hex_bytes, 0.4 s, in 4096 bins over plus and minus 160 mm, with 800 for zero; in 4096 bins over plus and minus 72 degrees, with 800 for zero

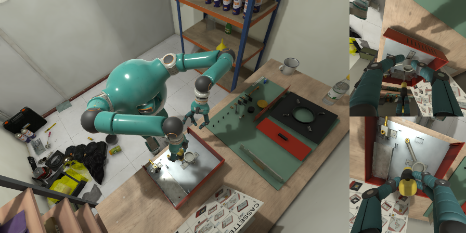R -79 768 305, -1 100 -1, 49 1 87, 22, tips 0 -21 144, 12 17 146, -12 20 146. L 11 805 462, -15 93 -33, 89 -2 -45, 42, tips 0 15 146, 12 -15 147, -12 -74 146. Base. Camera 972, -11 83 54, 99 13 0

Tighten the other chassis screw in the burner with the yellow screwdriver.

8017F57FA7F78062D5F1A800800800800800800800800800800800800800800800A93800800800800800800800800800800800800
